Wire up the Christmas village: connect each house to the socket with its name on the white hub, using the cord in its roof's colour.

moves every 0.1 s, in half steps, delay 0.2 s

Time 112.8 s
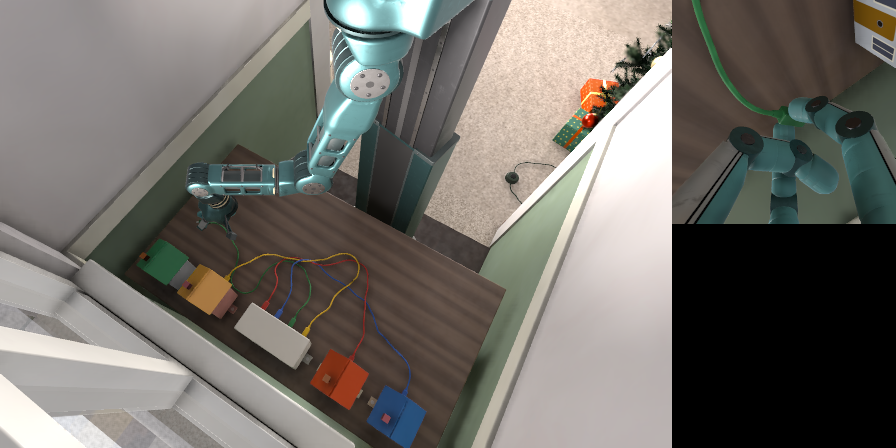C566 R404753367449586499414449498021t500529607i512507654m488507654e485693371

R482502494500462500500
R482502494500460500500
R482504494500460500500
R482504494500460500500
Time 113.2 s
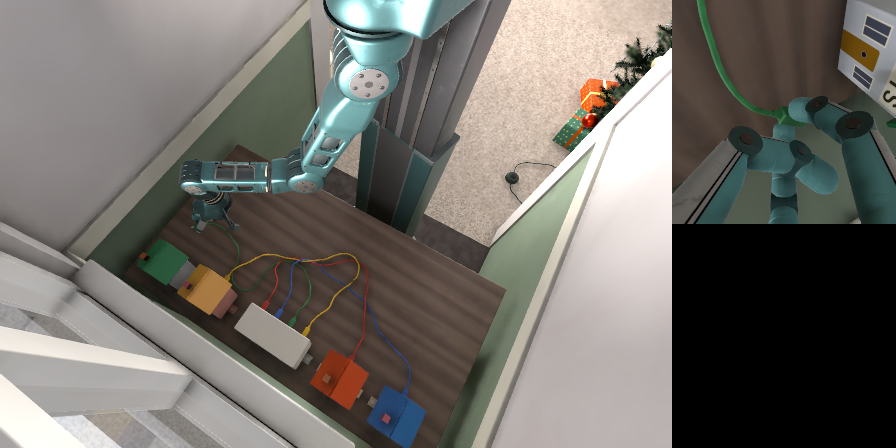C566 R401753365451586485418449474021t500529606i512507654m488507654e480692372

R482502494500462500500
R482502494500460500500
R481500492502460501500
R481500492502460501500
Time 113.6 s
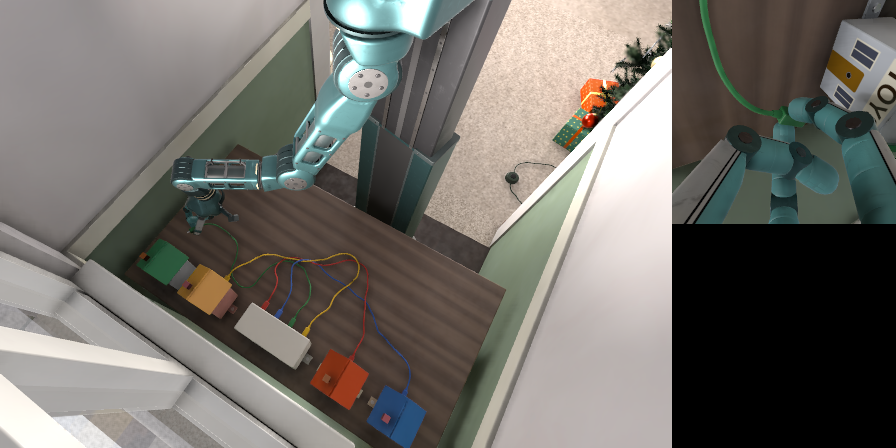C566 R397753364458586472428449452021t500529607i512507654m488507654e475689372

R481500492500462500500
R481502492500466500500
R479502484500474500500
R482502478499482502500
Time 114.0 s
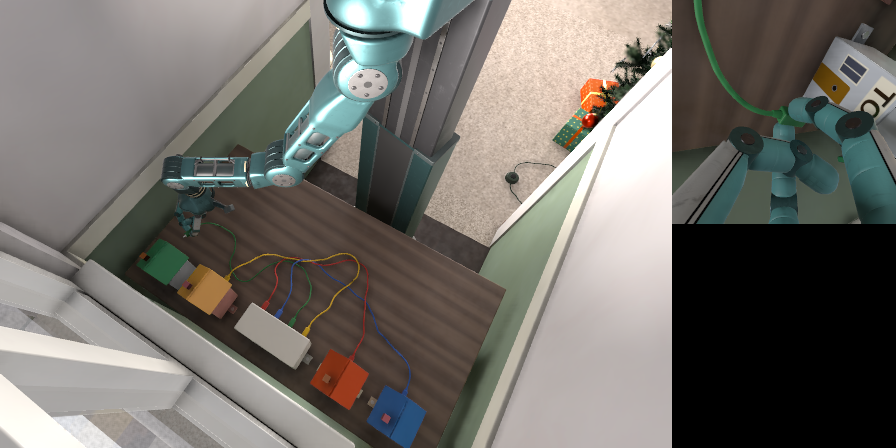C566 R394753362467586461445449434021t500529607i512507654m488507654e468686373

R488500483499490502500
hold
hold
R500502500
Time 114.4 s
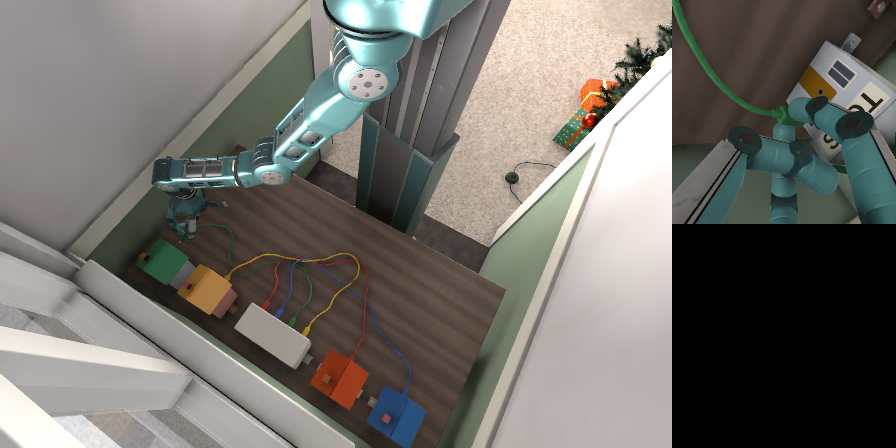C566 R390753358473586456455448427021t500529606i512507654m488507654e463683372

hold
hold
R502510494501500498500
R504520488504500498500
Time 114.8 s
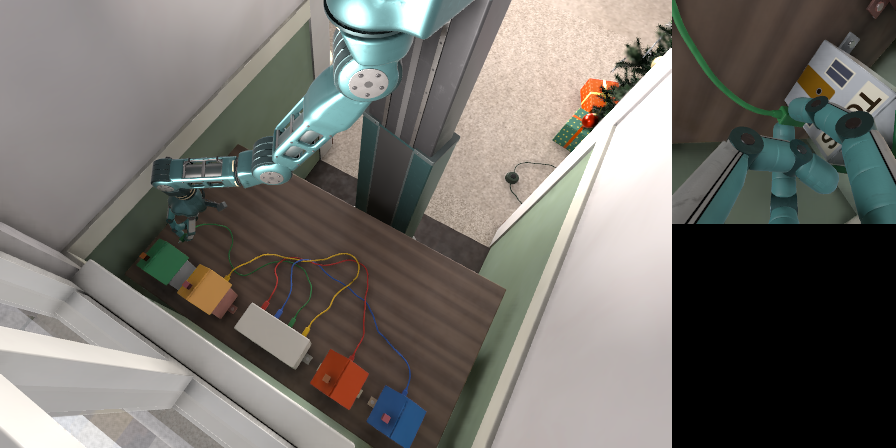C566 R390753358473586456455448427021t500529607i512507654m488507654e463683372

R506528482506500495500
R507530478506500495500
R503524477505500496500
R500518480504502498500
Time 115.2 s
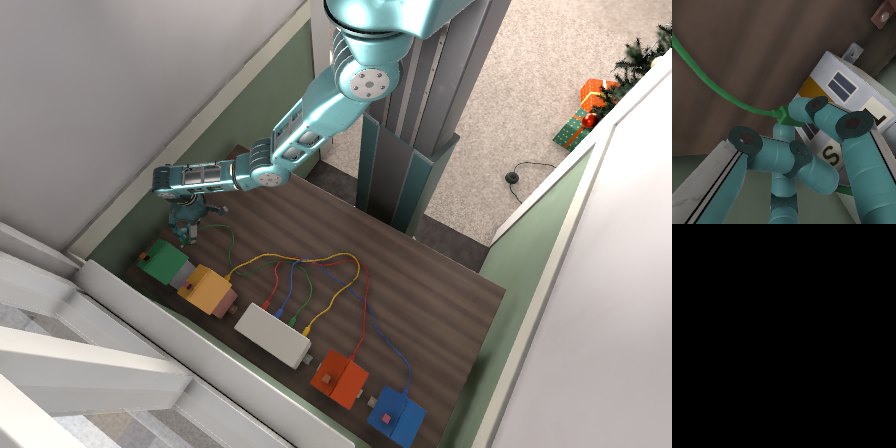C566 R391757356475588459454452426021t500529606i512507654m488507654e462682370

R498510486
R496504492
R495502494
R495502494
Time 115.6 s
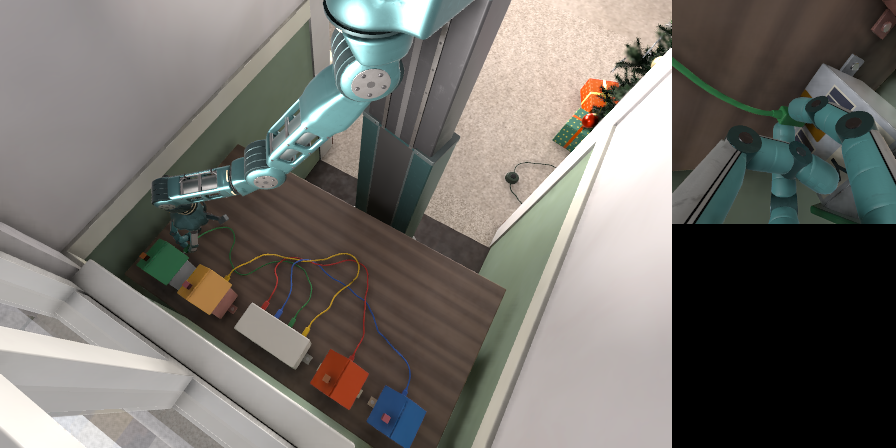C566 R391760352476589461453454425021t500529607i512507654m488507654e460680368

R496502492
R496502492
R495502491
R495502491
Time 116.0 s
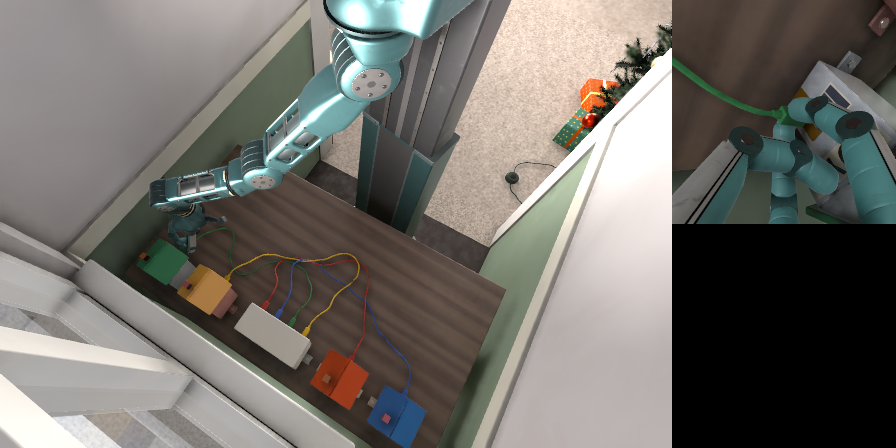C566 R390760351476589461453454425021t500529607i512507654m488507654e458679367

R491502488
R490502487i495497497m505497497
R489502484i494497496m506496496
R486502482i493496495m508495495
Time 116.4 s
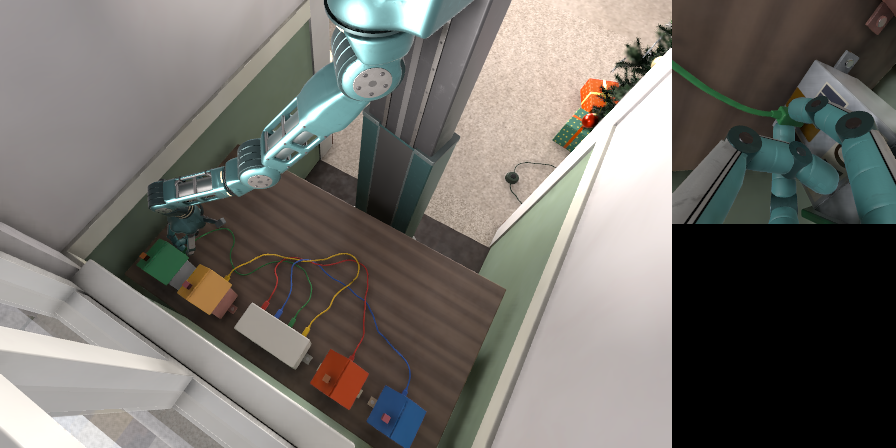C566 R390760350476589461452454425021t500529606i511507654m488507654e457678366

R486504479t500500497i491495494m510494493
R486504479i488493494m512493493
R486504476m512493494
R484504475
